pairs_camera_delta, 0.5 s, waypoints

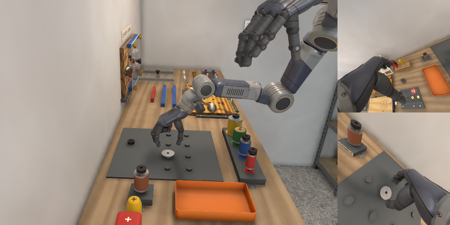R -1 107 1017, -3 91 41, -100 1 -10, 57, tips 15 11 124, 24 84 126, 7 83 125, -10 40 66, -21 39 60. L 189 -104 529, -3 91 41, 97 -7 23, 96, tips 15 12 123, 21 -106 124, 4 -106 125, -13 -107 122, -28 -104 102. Base. Camera 574, 4 -91 -41

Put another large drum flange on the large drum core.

R: position x=-2 y=+40 z=+18 rotation rx=+0.0 ry=-0.1 rz=+0.1 grip=-1 thumb thumb_x=+0 thumb_y=+0 thumb_z=+0 index index_x=+0 index_y=-1 index_z=+0 middle middle_x=+0 middle_y=-1 middle_z=+0 ring ring_x=+0 ring_y=+0 ring_z=+0 little little_x=+0 little_y=+1 little_z=+0 | L: position x=+0 y=+0 z=+0 | base forward=+0 left=+0 turn_left=+0.0
